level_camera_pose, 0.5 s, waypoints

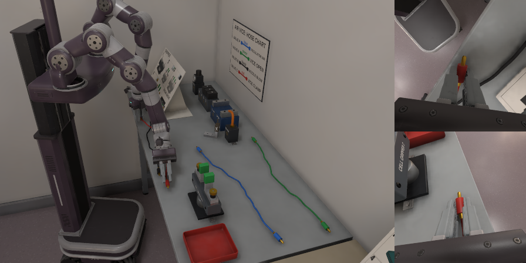R -107 861 1023, 15 61 -77, -98 2 -18, 14. L -287 865 1525, -2 100 2, 76 0 65, 14. Base. Camera 897, 1 53 85, 100 -2 0
R473715506515561423402502482014 L428716631498600502576500565014 B500500500

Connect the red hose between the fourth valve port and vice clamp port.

R474704507516561423402502481000 L429706631498600502576500565000
